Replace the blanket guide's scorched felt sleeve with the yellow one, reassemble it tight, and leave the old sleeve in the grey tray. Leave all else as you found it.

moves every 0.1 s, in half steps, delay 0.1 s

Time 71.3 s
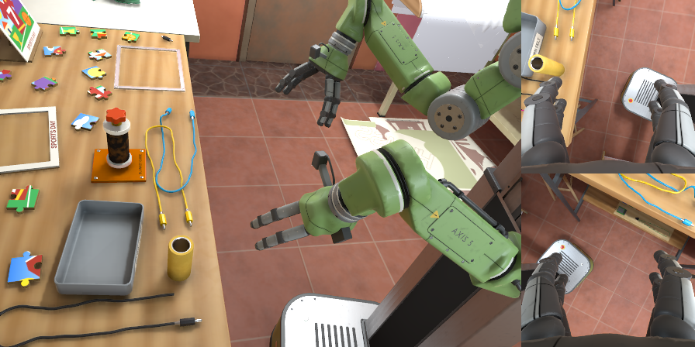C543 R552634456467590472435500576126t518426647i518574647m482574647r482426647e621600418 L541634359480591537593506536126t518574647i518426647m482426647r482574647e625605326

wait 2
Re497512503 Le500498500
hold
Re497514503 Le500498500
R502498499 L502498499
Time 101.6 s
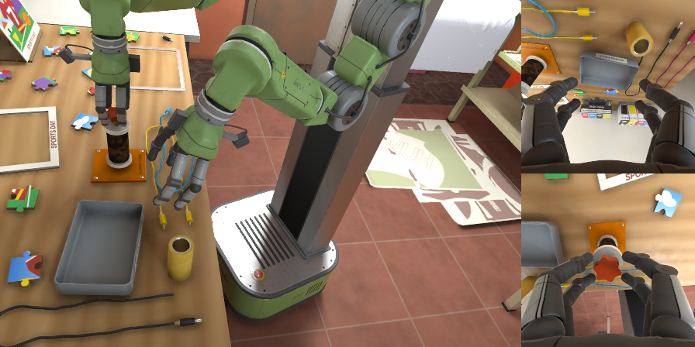C543 R447637425500600500506500600040t518472647i518528647m482528647r482472647e496577485 L482628373459591489527500404088t518552647i518448647m482448647r482552647e560608424

R501500502500614500500
R501498502499616502500
R501498502499614502500
R501498502500614500500
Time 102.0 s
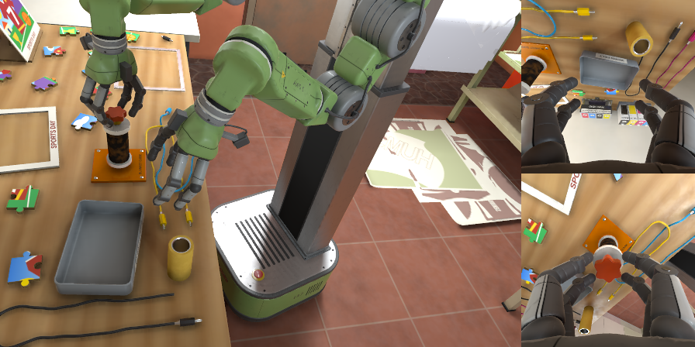C543 R447638425499600500578500563040t518472647i518528647m482528647r482472647e497580485 L482628373459591489527500404088t518552647i518448647m482448647r482552647e560608424

R501498502498614499500
R501498502498614499500
R501500502500614500500
R501498502500616500500e497504495
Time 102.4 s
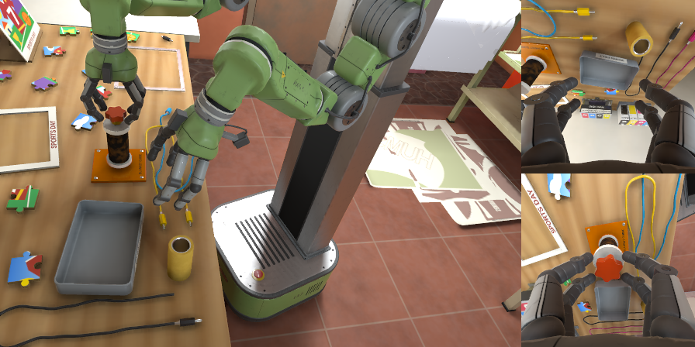C543 R447638425500600500599500486040t518472647i518528647m482528647r482472647e496583485 L482628373459591489527500404088t518552647i518448647m482448647r482552647e560608424

R501498502500614500500
R501500502500614500500
R501500502500614500500
R501498502498614499500
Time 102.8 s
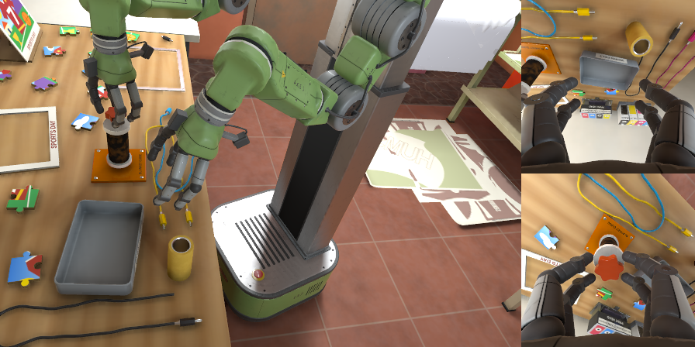C543 R447638425500600500557500418040t518472647i518528647m482528647r482472647e496585485 L482628373459591489527500404088t518552647i518448647m482448647r482552647e560608424

R501498502498614499500
R501498502500614500500
R501498502500614500500
R499498502500616500500
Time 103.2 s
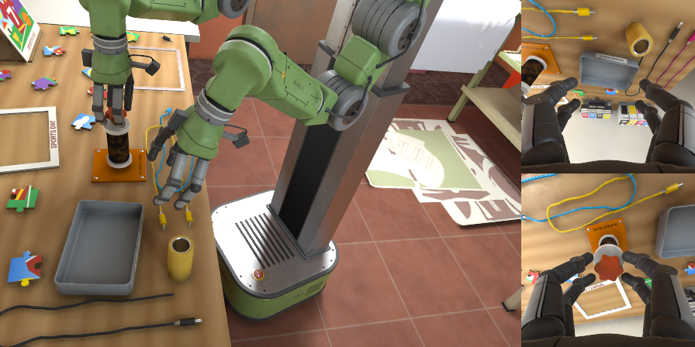C543 R447637425500600500479500402040t518472647i518528647m482528647r482472647e496587485 L482628373459591489527500404088t518552647i518448647m482448647r482552647e560608424

R501500502500616500500
R501498502500614500500
R501498502498606499500
R501498502498570499500
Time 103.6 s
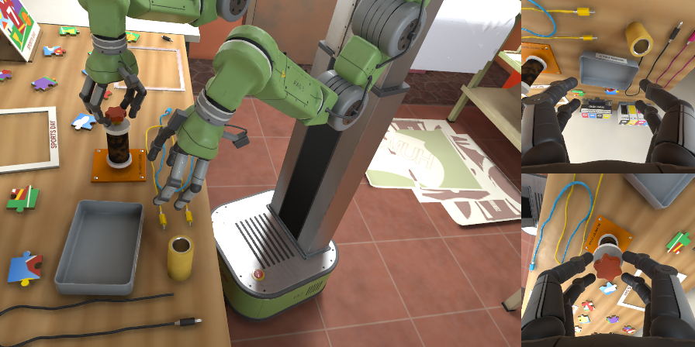C543 R447638425500600500415500448040t518472647i518528647m482528647r482472647e496589484 L482628373459591489527500404088t518552647i518448647m482448647r482552647e560608424

hold
hold
hold
R501498502499504502500t500506500i500494500m500494500r500506500
R499500502499508502500t500511500i500489500m500489500r500512500
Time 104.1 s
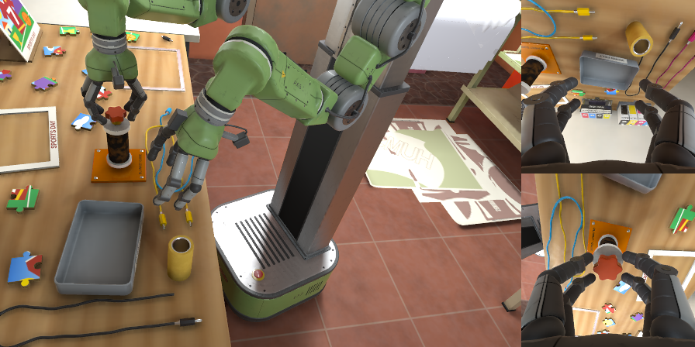C543 R447638425500600500409500459038t518473647i518527647m482527647r482473647e496590484 L482628373459591489527500404088t518552647i518448647m482448647r482552647e560608424

R501500502500506500500t500512500i500488500m500488500r500512500
R501498502500496500500
R499496502500454500500t500505498i500493497m500493497r500507497
R499498502500410500500t500512494i500481491m500483492r500518491
